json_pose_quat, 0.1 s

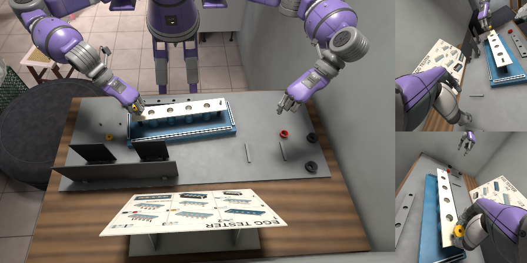R 524 -133 164, 0 0 -100, 50 87 0, 23, tips 15 29 124, 24 67 125, 6 65 125, -10 41 60. L 592 377 233, 1 0 -100, -53 85 -1, 35, tips 15 -13 125, 15 -81 125, 6 -43 74, -10 -40 66. Base. Camera 989 58 797, -49 4 -87, 6 100 1
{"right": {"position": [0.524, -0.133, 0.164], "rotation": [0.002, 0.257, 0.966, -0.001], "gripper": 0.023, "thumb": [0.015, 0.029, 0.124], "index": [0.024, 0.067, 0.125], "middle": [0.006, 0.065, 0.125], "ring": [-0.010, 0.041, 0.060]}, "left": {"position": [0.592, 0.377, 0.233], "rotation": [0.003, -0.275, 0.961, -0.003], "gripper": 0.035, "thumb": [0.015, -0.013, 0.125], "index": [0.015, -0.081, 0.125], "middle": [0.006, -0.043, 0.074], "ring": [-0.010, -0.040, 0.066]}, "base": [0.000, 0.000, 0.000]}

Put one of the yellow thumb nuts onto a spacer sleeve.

{"right": {"position": [0.523, -0.134, 0.159], "gripper": 0.008, "thumb": [0.016, 0.034, 0.123], "index": [0.023, 0.066, 0.125], "middle": [0.006, 0.062, 0.124]}}
